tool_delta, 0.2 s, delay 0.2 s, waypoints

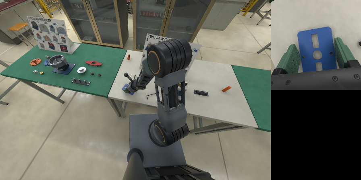R -59 640 403, -52 79 32, 52 0 86, 71. Base. Camera 661, 0 86 51, 100 0 0

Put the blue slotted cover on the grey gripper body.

R504500495500500500490 B500500500
